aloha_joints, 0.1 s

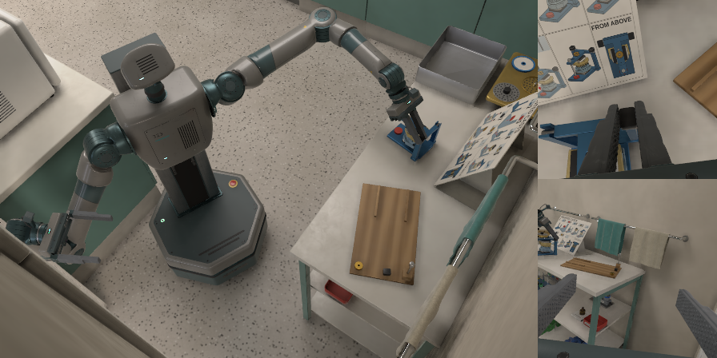R joints 13 39 54 134 -62 88 -12, 392 -350 298, 56 82 -8, 83 -56 3, 128. L joints 52 101 -55 95 -91 47 13, 534 759 137, 63 15 -76, 23 -97 0, 20. Torso joints 583. Base. Camera 1214 -121 1551, -49 20 -85, 49 87 -8
[0.912, 1.769, -0.964, 1.665, -1.596, 0.818, 0.222, 0.15, 0.221, 0.681, 0.941, 2.340, -1.077, 1.540, -0.218, 1.00, 0.583, 0.000, 0.000, 0.000]

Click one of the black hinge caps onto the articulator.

[0.911, 1.767, -0.963, 1.664, -1.597, 0.819, 0.223, 0.29, 0.220, 0.680, 0.941, 2.339, -1.077, 1.540, -0.219, 1.00, 0.584, 0.000, 0.000, 0.000]
